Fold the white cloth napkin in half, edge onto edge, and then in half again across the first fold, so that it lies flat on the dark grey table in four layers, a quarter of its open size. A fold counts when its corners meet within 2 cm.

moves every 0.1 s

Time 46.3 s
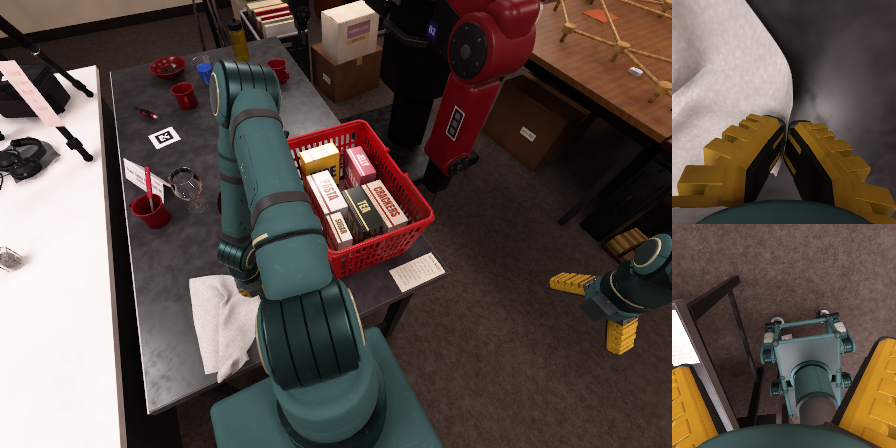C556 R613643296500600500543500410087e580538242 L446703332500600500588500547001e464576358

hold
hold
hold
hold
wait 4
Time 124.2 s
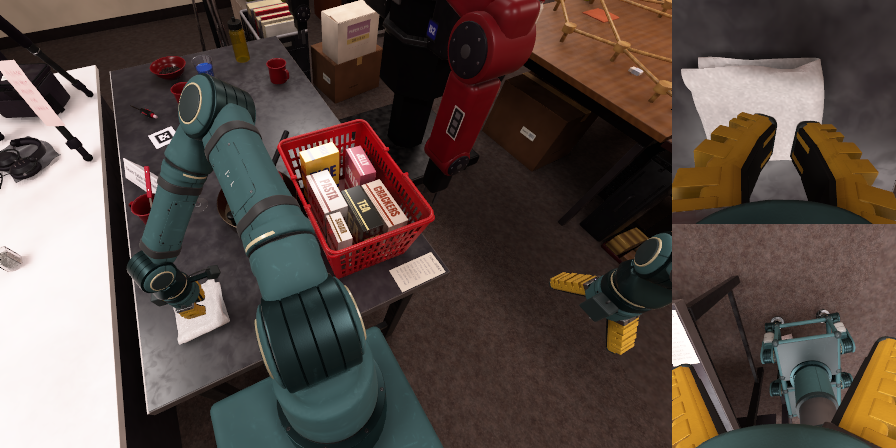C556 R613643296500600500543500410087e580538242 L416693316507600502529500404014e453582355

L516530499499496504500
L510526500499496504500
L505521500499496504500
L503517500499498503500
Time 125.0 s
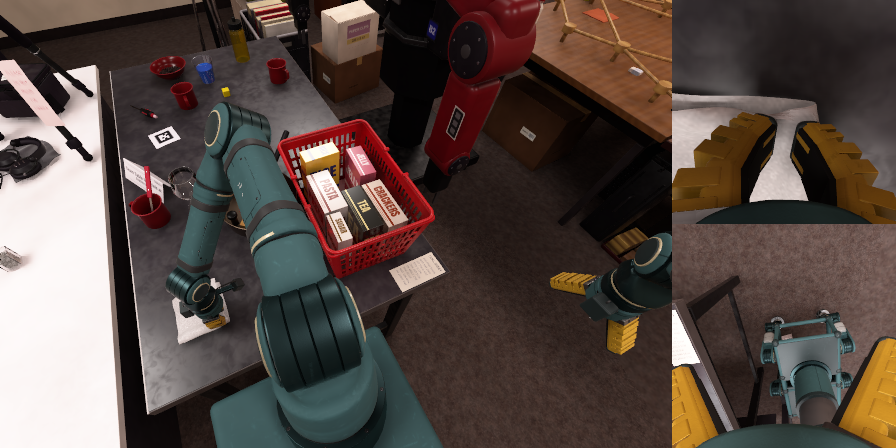C556 R613643296500600500543500410087e580538242 L422708314500600500535500406014e456595358

L502500494
L501500497
L500499499
L500492499
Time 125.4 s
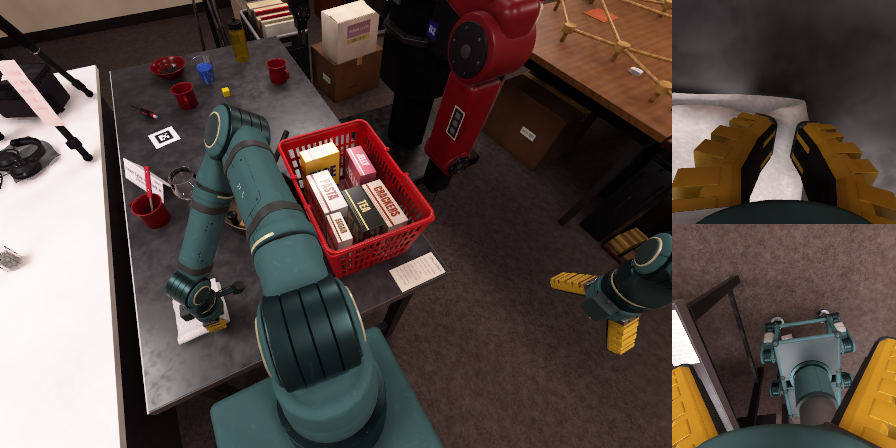C556 R613643296500600500543500410087e580538242 L422708313500600500535500406014e456596358

L500486500
L500489500
hold
hold
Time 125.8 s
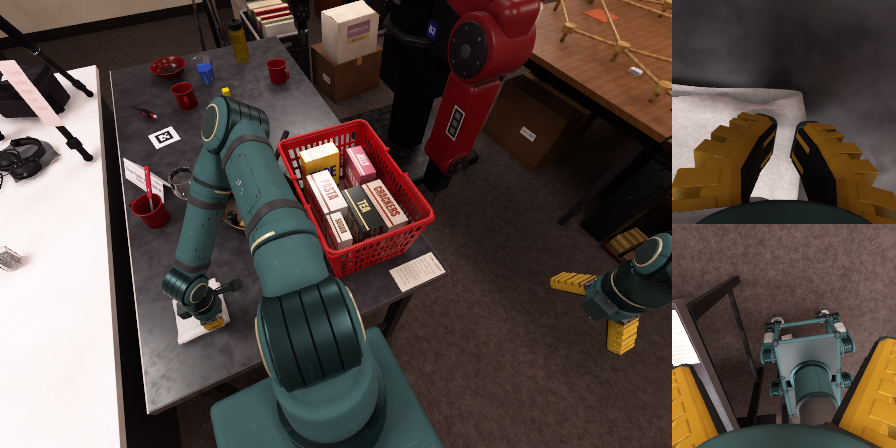C556 R613643296500600500543500410087e580538242 L422704313500600500535500406014e456592358

hold
L499480500
L496462501500500500511
L484457502501502497500e495459491
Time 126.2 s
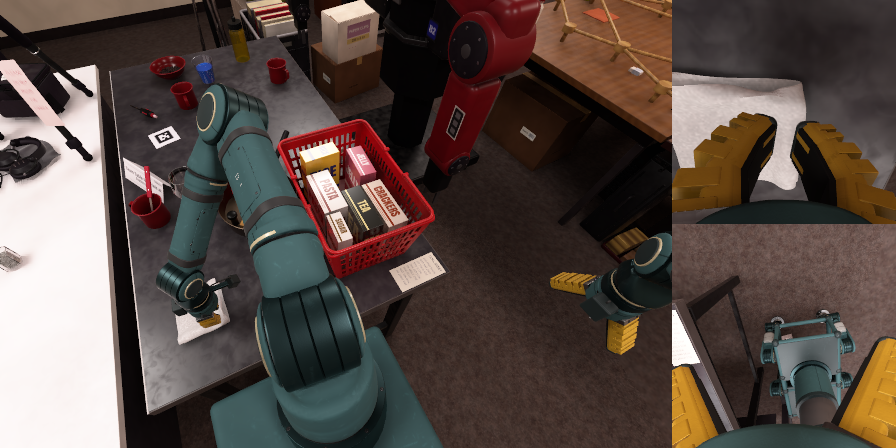C556 R613643296500600500543500410087e580538242 L421696313500600500535500406014e456584357

L472462504502504494536e487469487
L462469505502506493500
L456472505502506493540
L455474505501506493527
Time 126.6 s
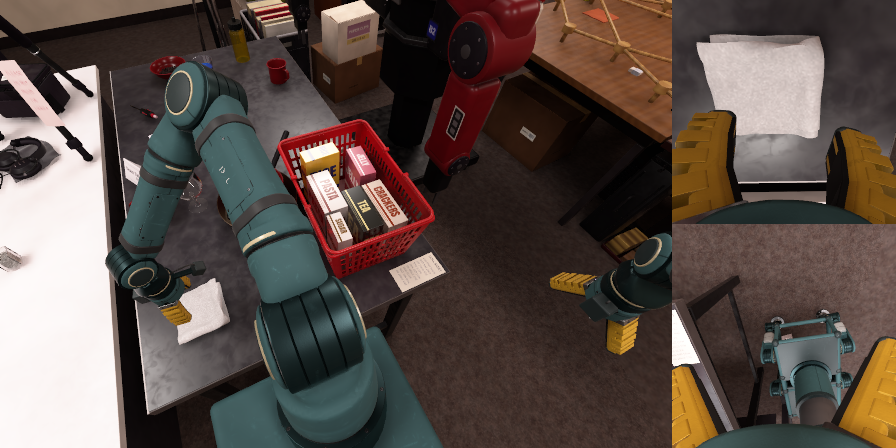C556 R613643296500600500543500410087e580538242 L406682315509600503528500404064e450574351

L457476506501506493523
L458478506502506493500
L463481504502505494500
L479489502501503496500
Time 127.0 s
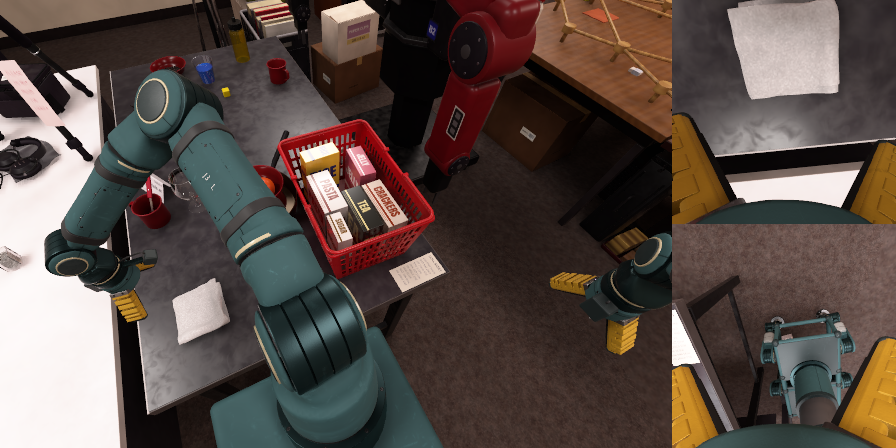C556 R613643296500600500543500410087e580538242 L389672317519598503520500402087e441575346

L493496501
hold
hold
hold
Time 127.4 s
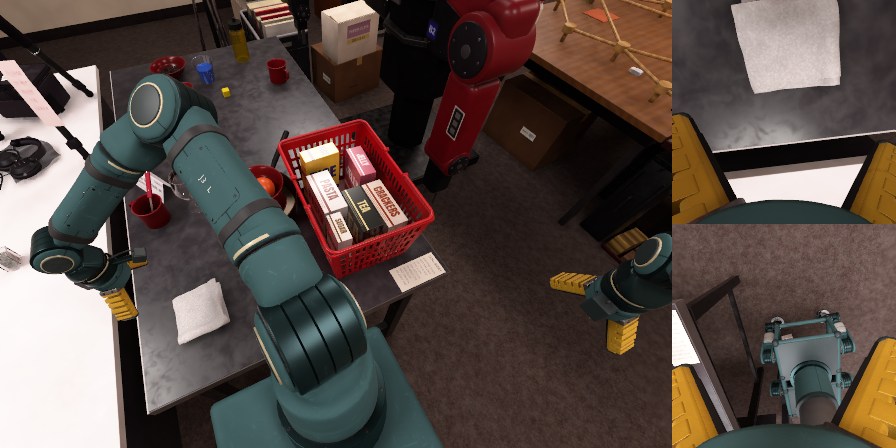C556 R613643296500600500543500410087e580538242 L387671317521598503519499402087e440576345

L500500500
hold
hold
hold
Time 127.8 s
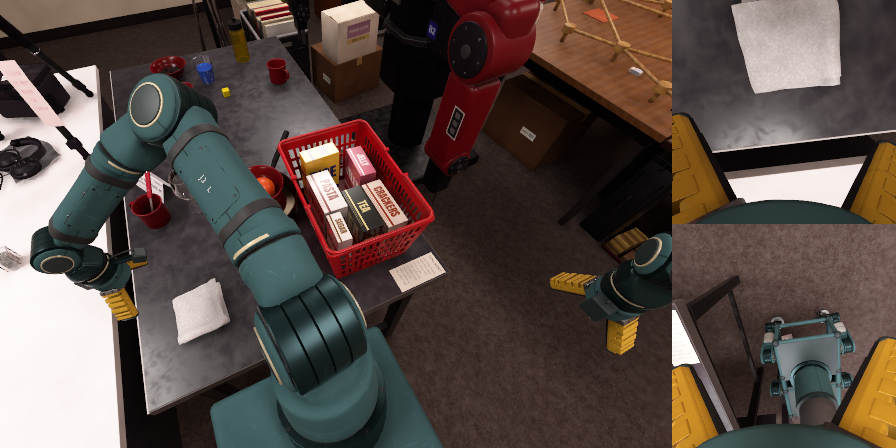C556 R613643296500600500543500410087e580538242 L387671317521598504519500402087e440576345

hold
hold
hold
hold
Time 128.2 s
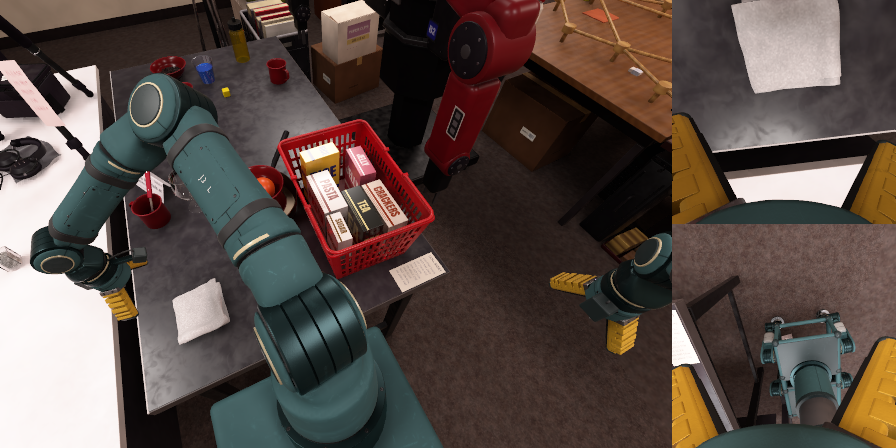C556 R613643296500600500543500410087e580538242 L387671317521598504519500402087e440576345

done
